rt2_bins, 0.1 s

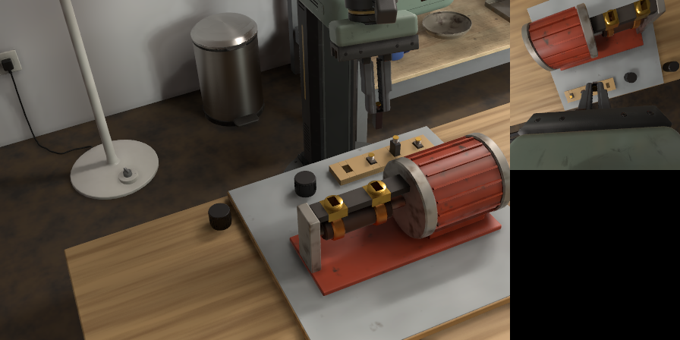R 598 -276 152, 30 -7 -95, -20 -98 0, 9. Camera 1266 -674 706, -72 22 -65, 36 93 -8

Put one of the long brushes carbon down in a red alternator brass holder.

0 144 119 133 128 128 136 240
